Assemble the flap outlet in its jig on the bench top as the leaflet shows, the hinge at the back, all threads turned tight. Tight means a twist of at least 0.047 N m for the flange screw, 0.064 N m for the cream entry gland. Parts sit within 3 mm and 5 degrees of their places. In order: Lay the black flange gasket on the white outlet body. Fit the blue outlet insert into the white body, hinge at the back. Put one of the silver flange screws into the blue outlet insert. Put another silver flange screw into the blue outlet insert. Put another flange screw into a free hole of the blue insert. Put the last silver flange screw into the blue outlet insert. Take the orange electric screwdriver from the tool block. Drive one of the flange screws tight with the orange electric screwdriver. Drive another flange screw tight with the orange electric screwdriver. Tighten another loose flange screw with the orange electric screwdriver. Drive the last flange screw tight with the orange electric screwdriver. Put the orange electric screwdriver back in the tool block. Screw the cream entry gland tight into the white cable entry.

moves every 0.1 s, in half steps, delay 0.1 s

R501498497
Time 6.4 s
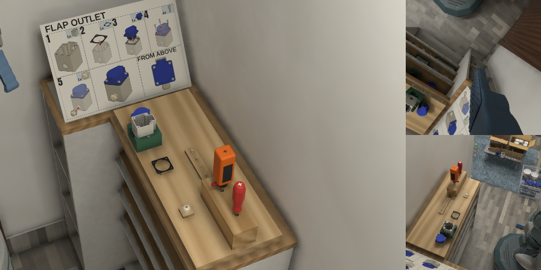C547 R386788559500600500430500572090e374682475

B504499497
B515495490
B530491481
B543487473
B552483467
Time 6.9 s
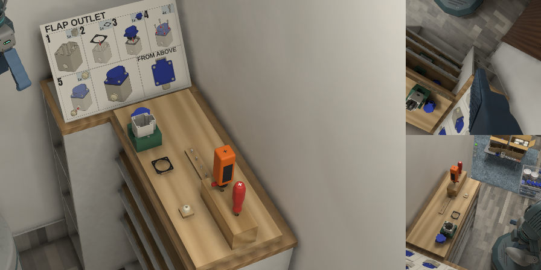C547 R397788562500600500433500574090e381682478

B556481464
B555482465
R497496495 B548485469
B538488475
B524493484
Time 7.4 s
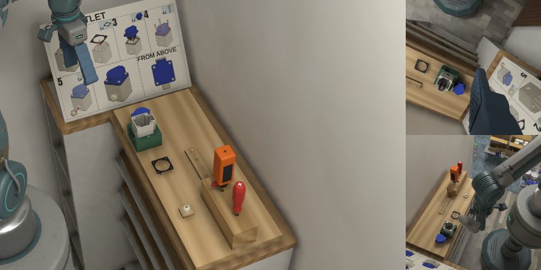C547 R438788570499600500442500582090e410682488

hold
hold
hold
hold
hold
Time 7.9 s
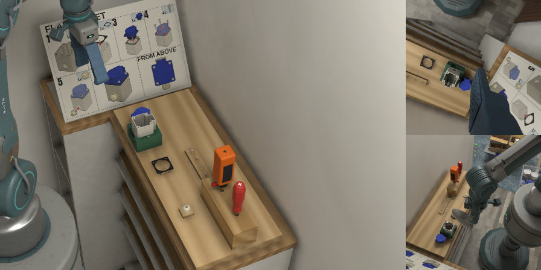C547 R442788570500600500444500583090e416681489

hold
hold
R511514491501488502468
R526536485501474502500
R542560477501460504500
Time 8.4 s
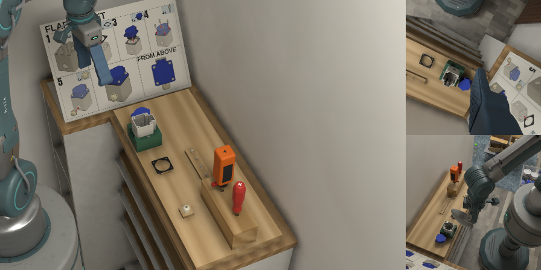C547 R444790570499600500439499579090e417682490

R552574473501450504500
R563590468502442506500
R568598465503436505500
R571604463503432505500
R570606461503430505500
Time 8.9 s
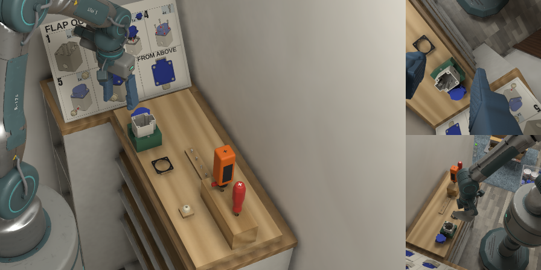C547 R460813563493600500409494540058e426685500

R571606463503428505500
R572604464502430503500
R568598465502434503500
R561590469502440503500
R547576474502452503500
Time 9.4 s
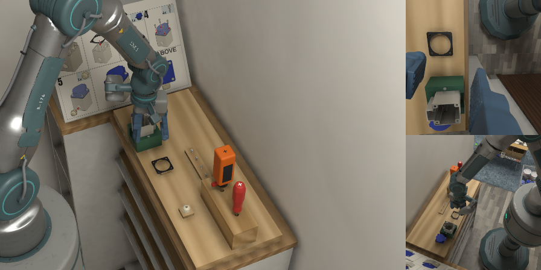C547 R478841554489599497403488479058e447697514

R536564481501464502500
R518548488500480500500
R507536496
R501518497
R499506498501500497500
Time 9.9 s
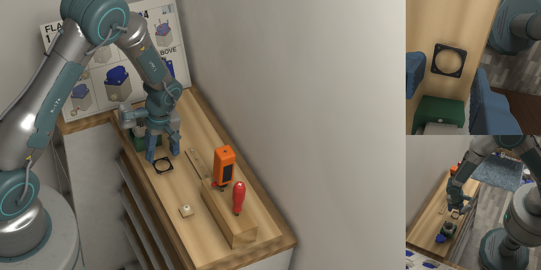C547 R485855551488599494410486459058e459708520

hold
R499496498
hold
hold
hold
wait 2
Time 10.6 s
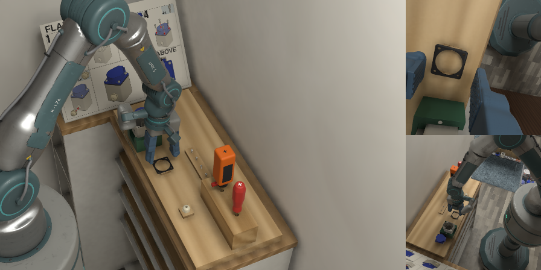C547 R485855551489599495410487458058e459709521

R498496497
hold
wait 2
R502512499
R503528501
R505540504
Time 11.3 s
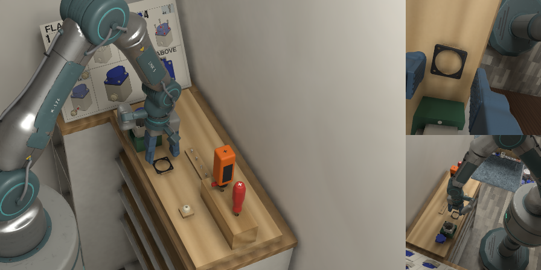C547 R485856551489599495410488458058e460709521

R505542504
R503536501502500499500
R502526499
R502514499
R503506501
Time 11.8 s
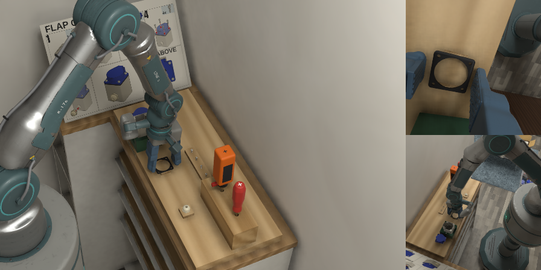C547 R486866552489599495410488458058e464716526

hold
hold
R499498498500500500479
hold
hold
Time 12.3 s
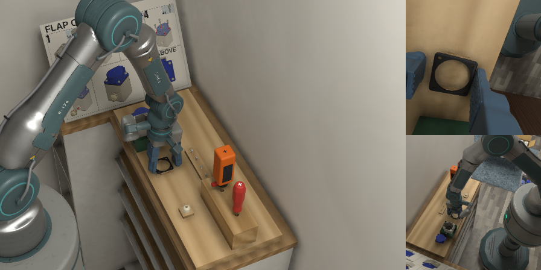C547 R487867552489599495410488458055e465717526

hold
hold
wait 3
R499478498
R497456502
R490434511502500499500
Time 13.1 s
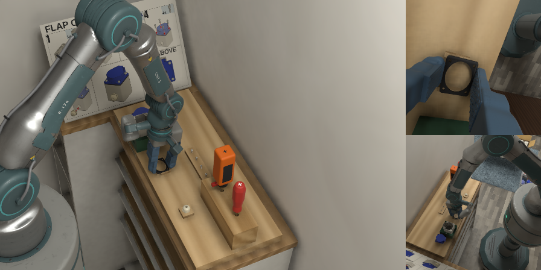C547 R487866552489599495410488458037e464716526

R482422524502500496500
R475414538503500493500
R470416549503498493500
R463424560503498493500
R458438568504500492500
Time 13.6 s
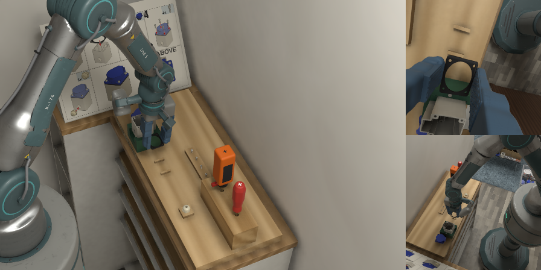C547 R482846560493600497410492458037e452704521

R457468569504500492500
R461498561504500492500
R474520541
R486526519
R495518503
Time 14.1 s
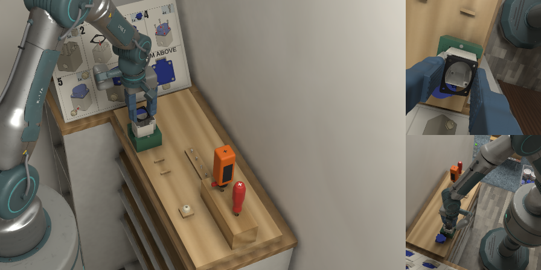C547 R472841577500600499409500458037e442702525

hold
R499498496502500499500
hold
hold
hold
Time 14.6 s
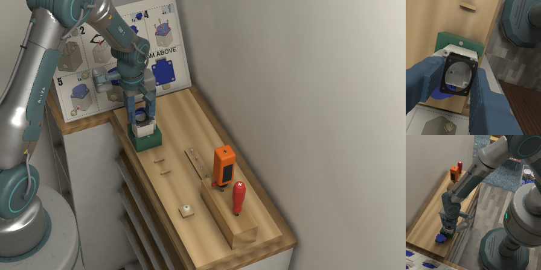C547 R472843577500600500409500458037e442704527

R499502498498500504500
R499508498497500509500
R501514497
R501512497498500504521
R498506497
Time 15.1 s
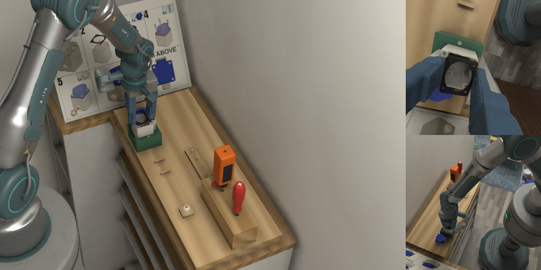C547 R472845577496600498409496458037e444706528

hold
hold
hold
hold
hold
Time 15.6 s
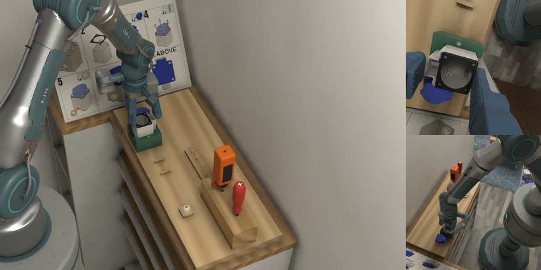C547 R472846577495600497410495458058e445707529

hold
R499490496
R498482497500502500507
R501478502500512500500
R504478509500524500500
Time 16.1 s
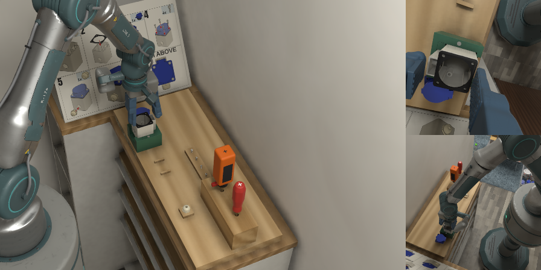C547 R472845577495600498409495458058e444706528

R508484519500540500500
R509490525500552500500
R511496528499564498500
R514496532499570498500
R513496530499574498500
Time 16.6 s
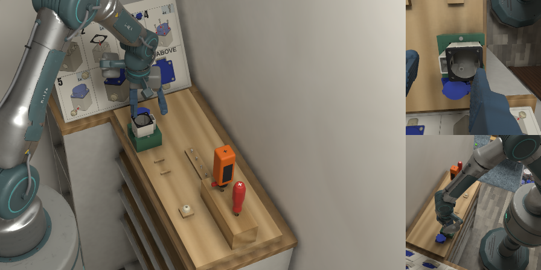C547 R474842583495600499400495496065e445706529

R513494530499576498500
R510496527499576498500
R510496527499574498500
R511496524501574497500
R510494522501574497500
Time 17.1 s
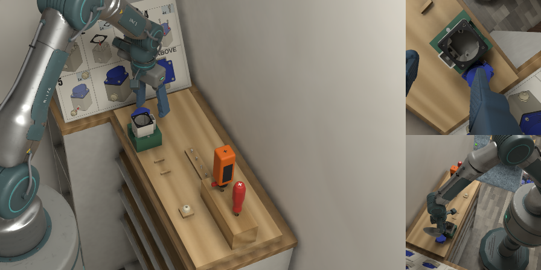C547 R477842591495600500420496560065e446710533

R508494519499574498500
R508496519499574498500
R507496517499576498500
R507496514499576498500
R506496513501574497500
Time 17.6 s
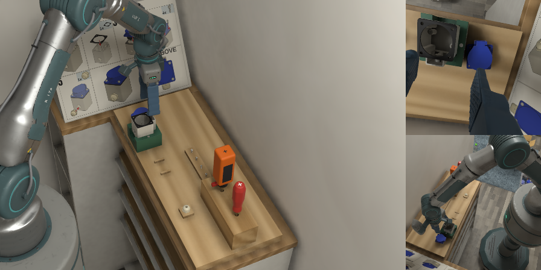C547 R480841597497600501476499597065e446713535

R505496511501574497500
R504496509499574498500
R504496509499574498500
R503498505499574498500
R502496503499570498500
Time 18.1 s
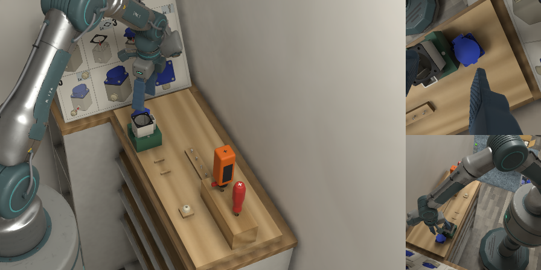C547 R481841601499600501542500591065e446714537

R501496502500562500500
R501496502500550500500
R502502499500536500500
R501504497499524498500
hold
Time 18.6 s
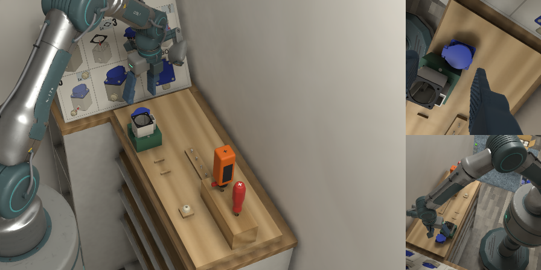C547 R482841602499600500581500558065e447715538

R498500497500504500500
hold
hold
hold
R499514496
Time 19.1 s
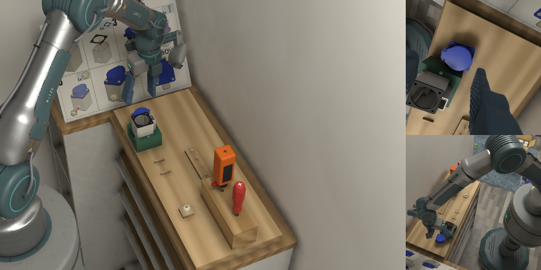C547 R482842602500600500584500554065e447716538

R499534496
R499550496500498500500
R499554498
R498554497
R498550497503500501500
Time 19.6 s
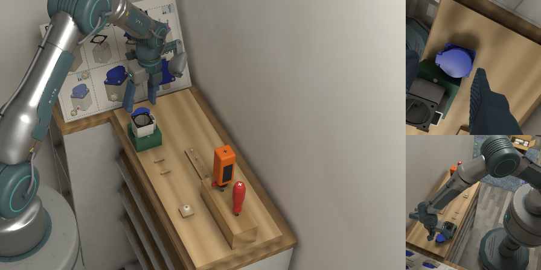C547 R482851602500600500584500554065e449721542

R499538496
R499526496
R498516497
R495510496
hold
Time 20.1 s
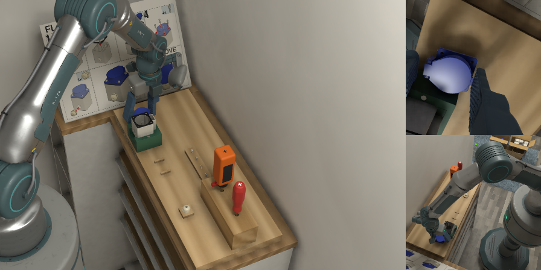C547 R481861602499600501584500554065e451726545

hold
hold
R501498497500500500488
hold
hold
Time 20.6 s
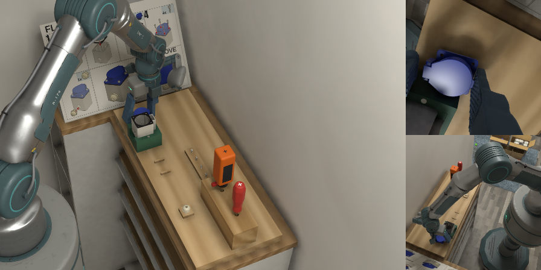C547 R481862601499600501584500554065e451727545

hold
hold
hold
R499474498
R499448498
R499422496
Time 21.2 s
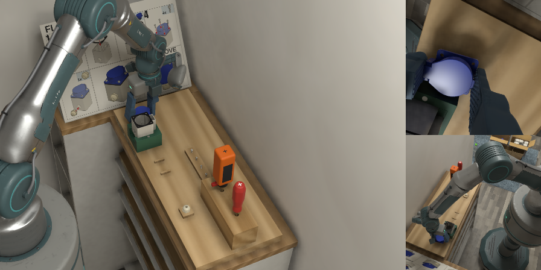C547 R481859602499600501584500554057e450726545

R498414494500494500500
R498416489500476500500
R495428484500456500500
R494444480500442500500
R493458478500432500500
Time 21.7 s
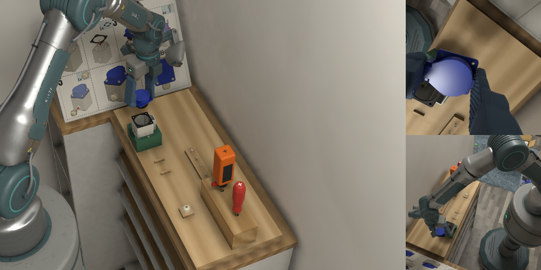C547 R480840599500600501570499571057e446714536

R492468477497430499500
R490472478499430498500
R490474478500428500500
R492478477500428500500
R492482477498430501500
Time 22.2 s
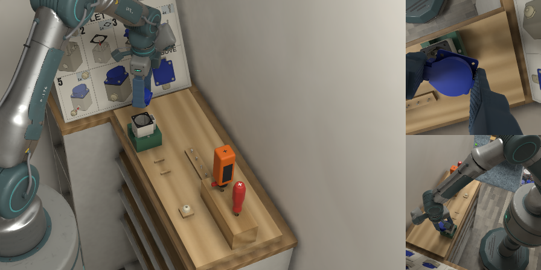C547 R478832594500600501513499599057e443707531

R492486477498430501500
R492488477500430500500
R492490477500430500500
R492490477500428500500
R492492477500428500500
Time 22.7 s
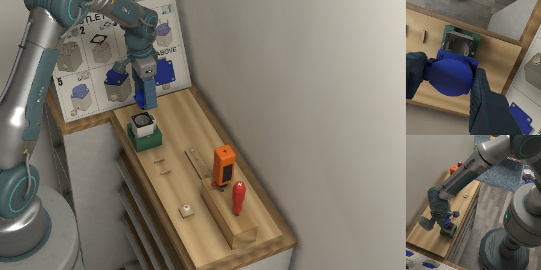C547 R476830589500600500451500587057e441703526

R492494477500430500500
R490496478498430501500
R490498478498428501500
R492502477500428500500
R492506477500430500500
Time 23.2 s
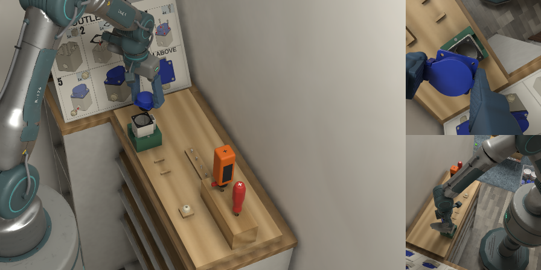C547 R474830584500600500408500539057e440700523

R492510477500430500500
R492514477500432500500
R493516478500434500500
R492516481500444500500
R493518483500454500500
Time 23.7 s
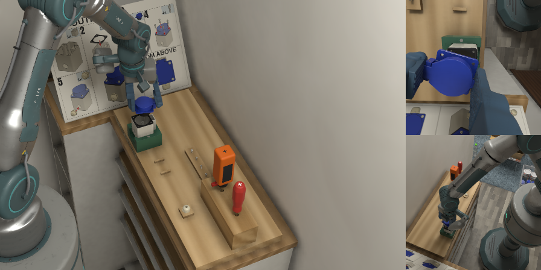C547 R472834579500600500402500478057e440699522

R497520488500468500500
R497520492500482500500
R498512494500492500500
hold
hold
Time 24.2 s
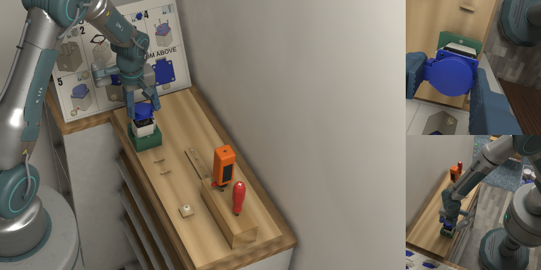C547 R471838577500600500409500458057e441701524

hold
hold
R499498498
R498502501505498504500
R498506501511498505500
R502508499513500508500
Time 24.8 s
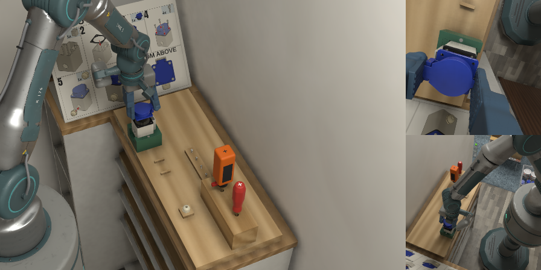C547 R471839577498600502409499458057e441701524

R501506497513500508500
R501506497511500505500
R499506496
R498504497
R499502498
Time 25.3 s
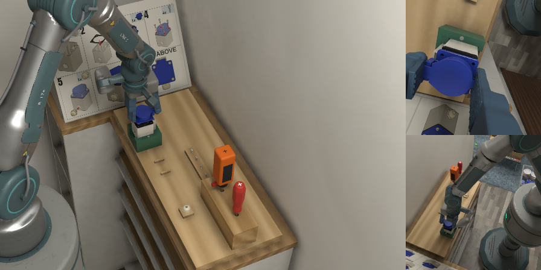C547 R472841577494599510409499458057e444701523

R501500497
R501498494
R500498493
R501498494
R499500496496500498500
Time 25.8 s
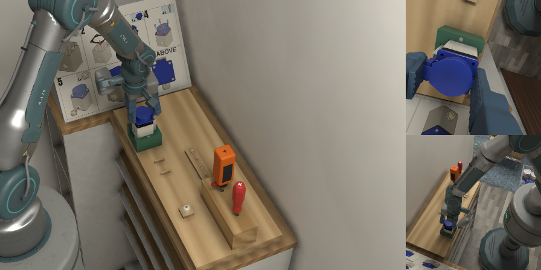C547 R472842577494599510409499458057e444702523

R499500498491500494500
R497502499488500493500
R497504499488500493500
R499506498491500494500
R500506500494500494500
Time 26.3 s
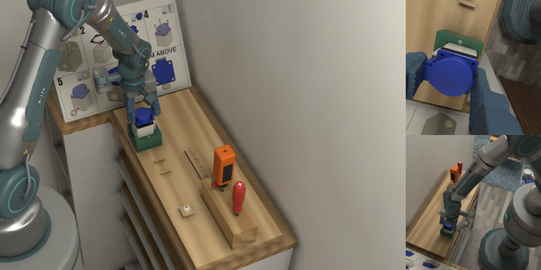C547 R472843577499600502409500458057e443703526

R499506498496500498500
R499506496
R499506496
R499504496
R499502498
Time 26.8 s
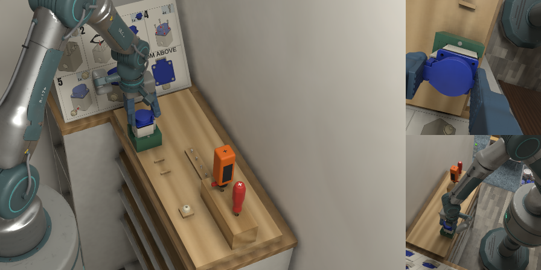C547 R472846577500600500409500458057e443705528

R499500498
R499500498
hold
R499496496
hold
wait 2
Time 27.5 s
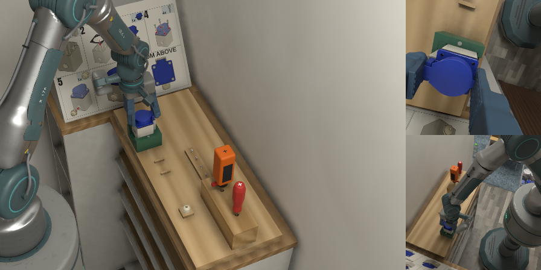C547 R472846577500600500409500458057e443705528

hold
R499498498500500500510
R501498497
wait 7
R498496497500500500488
hold
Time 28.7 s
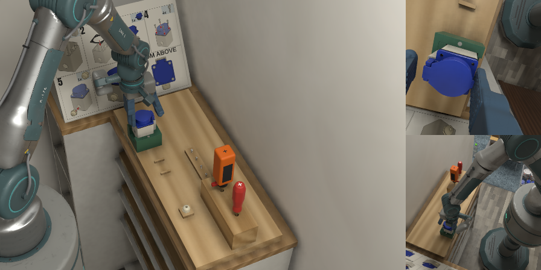C547 R472846577500600499409500458067e443705529

hold
hold
hold
hold
R499498498
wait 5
R499496498500500500508
hold
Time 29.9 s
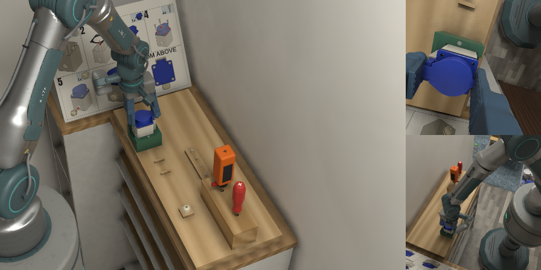C547 R471846577500600499409500458057e443705529

hold
hold
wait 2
R499482496
R499466496502500499460
R508450495499494496460
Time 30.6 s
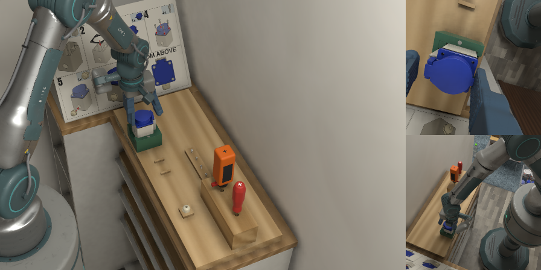C547 R471844577500600499409500458065e443705528

R521444491496488491460
R547438488492476481460
R569436481489464472471
R584442478485452462500
R590452477482444454500
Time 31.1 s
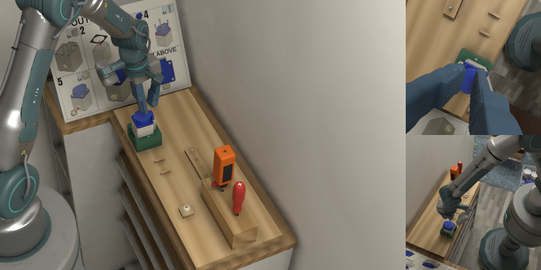C547 R482829574516599495421510440012e439698521

R589472480481442453500
R583488481483442452500
R573504483482444454500
R559512485483446456500
R550518489484448458500
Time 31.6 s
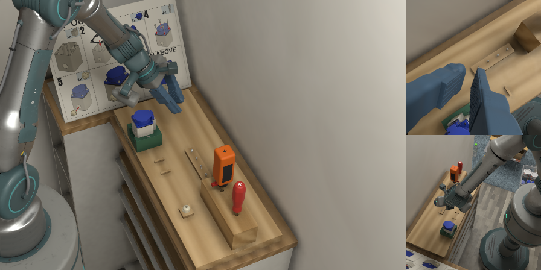C547 R504825570556583499468520408012e438697519

R542522491485450459500
R539532494485450459500
R534548494484446458500
R528566496483444456500
R521584498484446458500
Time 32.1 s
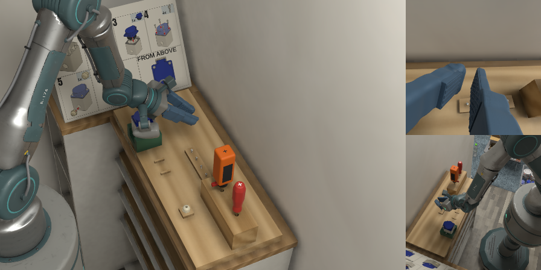C547 R515834568578559520519508402012e445705527

R511592502487452463500
R503588501491462472500
R499574498495474482500
R498556497498486489500
R498538494
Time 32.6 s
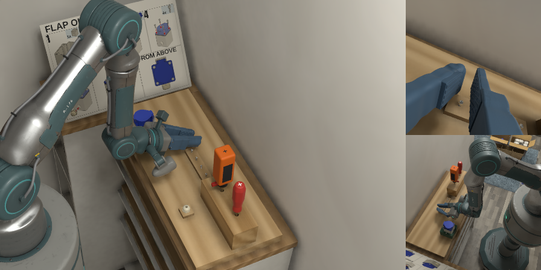C547 R518855569581541543550490414012e464732541

R499518496
hold
hold
hold
R501500497
R502504499502500499500
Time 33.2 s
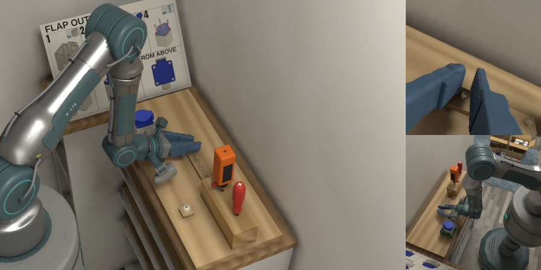C547 R518859569581540543551489415012e466739543

R502506499
R502504499
R501502497
R499500498
R499500498
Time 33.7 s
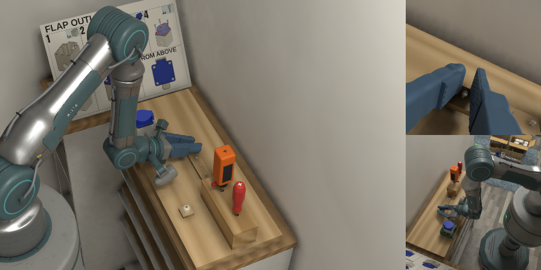C547 R519861569581540543551489415012e467741543

R499500498
hold
hold
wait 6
R499498498500502500500
R498498501500502500488
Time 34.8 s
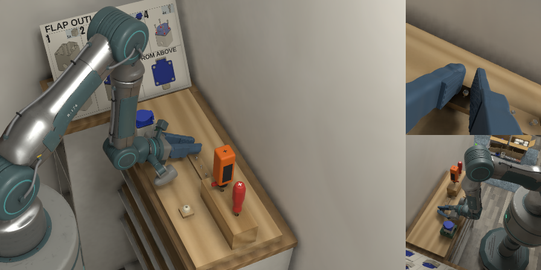C547 R518861569581539543551489415012e467741543

hold
hold
hold
hold
hold
